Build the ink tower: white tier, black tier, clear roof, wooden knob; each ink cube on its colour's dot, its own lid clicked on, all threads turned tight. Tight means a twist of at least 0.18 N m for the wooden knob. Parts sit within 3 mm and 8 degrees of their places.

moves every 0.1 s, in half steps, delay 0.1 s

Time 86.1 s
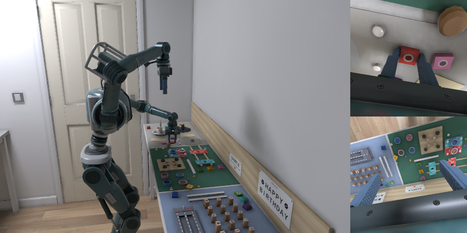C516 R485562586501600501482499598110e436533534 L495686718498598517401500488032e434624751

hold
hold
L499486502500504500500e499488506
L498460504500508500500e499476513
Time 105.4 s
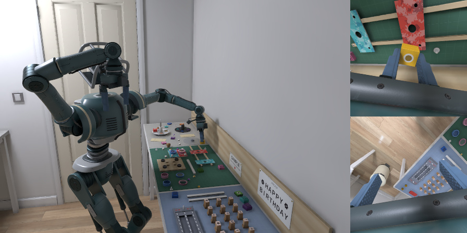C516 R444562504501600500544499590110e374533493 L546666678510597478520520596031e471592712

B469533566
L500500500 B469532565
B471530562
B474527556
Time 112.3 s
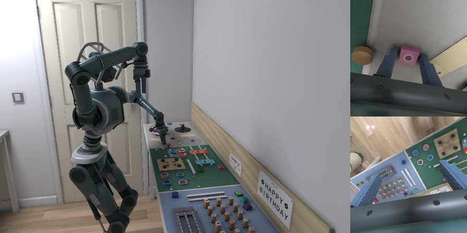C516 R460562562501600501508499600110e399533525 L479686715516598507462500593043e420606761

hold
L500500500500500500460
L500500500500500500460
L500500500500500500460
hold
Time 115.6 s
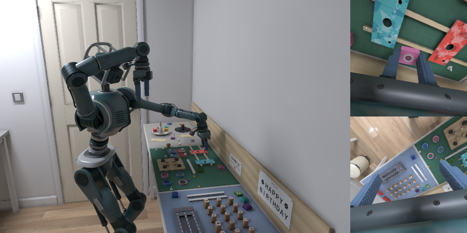C516 R465562538501600500524499597110e398533509 L556669636517599505473500596031e500618686

B531483460
B518490477
hold
hold
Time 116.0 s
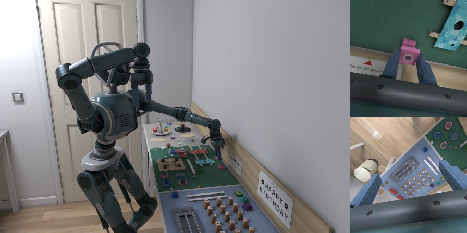C516 R466562521501600501534499594110e397533502 L567669610517598503483500599031e513618670

hold
hold
hold
hold
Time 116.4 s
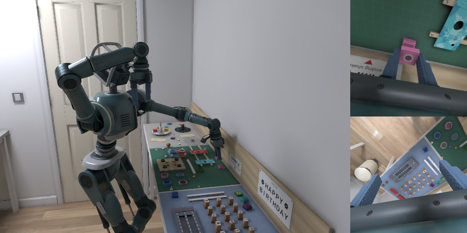C516 R465562523501600500534499594110e397533503 L566669612517598503483500599031e512618671

hold
hold
hold
L514504504
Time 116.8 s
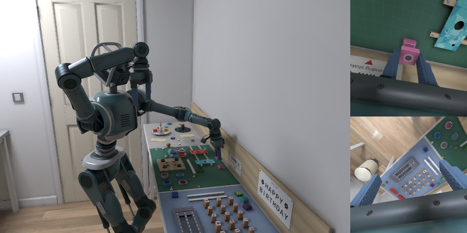C516 R465562523501600500534499594110e397533503 L566669611517598503483500599031e512618671

L525510507
L530510507
L526508506
L514504502
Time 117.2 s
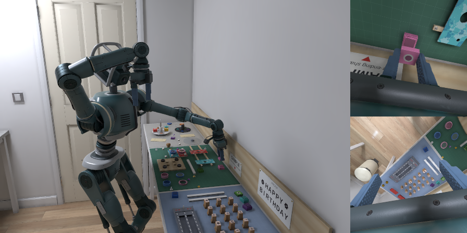C516 R466562523501600500534499594110e397533503 L572671613517599503483500599031e513618668

hold
hold
L497518501
L496536500500502500500
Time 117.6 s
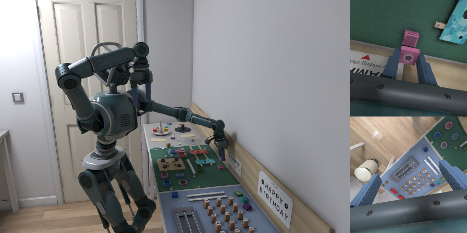C516 R465562523501600500534499594110e397533503 L572672613517598503483500599031e513618668

L494540499
L494536499
L496526500
L498518499
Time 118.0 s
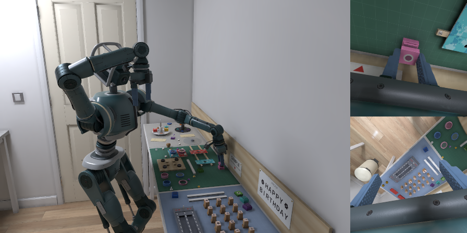C516 R465562523501600500534499594110e397533503 L571679613517598503484500599031e512621668

L500516500
L500518500
L500512500
hold
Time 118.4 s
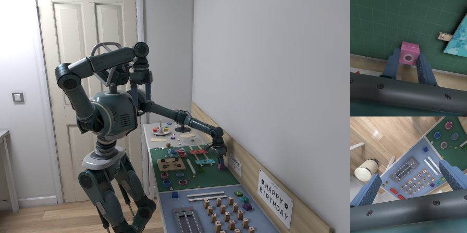C516 R465562523501600500534499594110e397533503 L571682613518598503484500599031e511623667

hold
L499518502
L499526502
L499530502
L499532502
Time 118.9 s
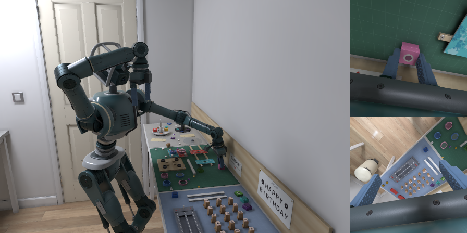C516 R465562523501600500534499594110e397533503 L571682613518598503484500599031e511623667

hold
L499526502499502502500
L499490502500508500500
L495450506501518498500
L479410526502536496500e502464567
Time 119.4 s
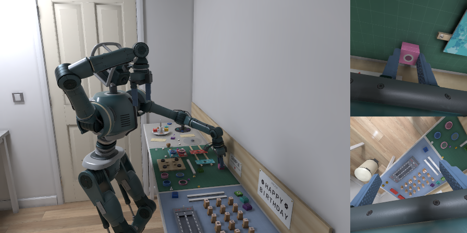C516 R466562523501600500534499594110e397533503 L571678613518598502491500600031e511622669

L457402550503552495500e492456602
L438424572501560494500
L425448584501564494500
L418460592501564494500
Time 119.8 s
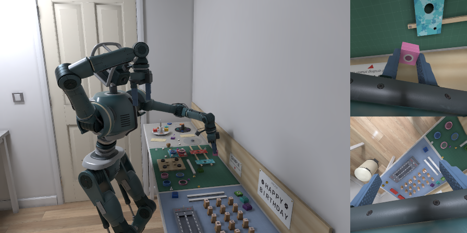C516 R465562523501600500534499594110e397533503 L561662625523597495527498596031e509615687

L418462592499562493500
L418464592499562493500
L416466591496564494500
L413466592496564494500
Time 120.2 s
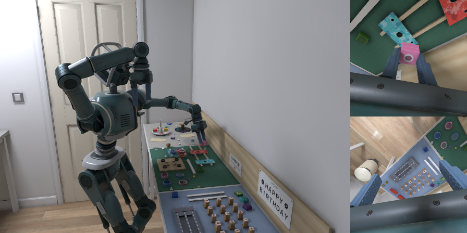C516 R466562523501600500534499594110e397533503 L540654647523595481572496569031e486604721

L413464592496564494500
L416462591495564496500
L415464593493562497500e363416542
L413466592493562497500e365428525
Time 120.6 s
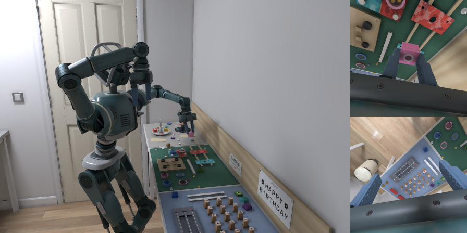C516 R465562523501600500534499594110e397533503 L522646667515594468595494529031e458586735

L417466587493560497500e380450511
L434472571495546497500
L453480549496530500500
L475490526499516502500
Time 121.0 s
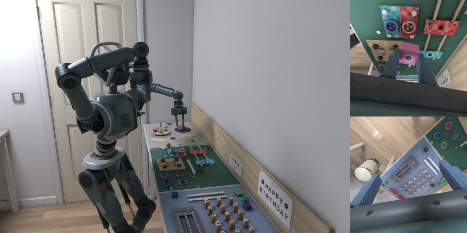C516 R465562523501600500534499594110e397533503 L507640682505592460600492495031e437578736

L493498510500506500500
hold
hold
hold
B499502501
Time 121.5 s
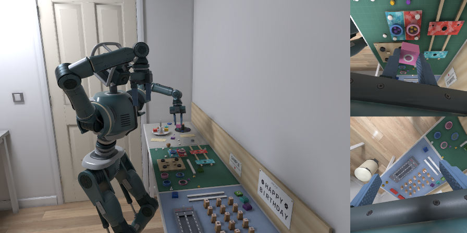C516 R465562523501600500534499594110e397533503 L506640683504592460599492493031e436578735

B497506503
B495511506
B493515509
B492519511
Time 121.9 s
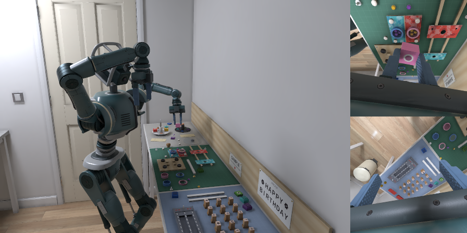C516 R466562527501600500532499595110e398533505 L505640688505592460600492494031e435578738

B490523512
B488526514
B487529516
B486531517
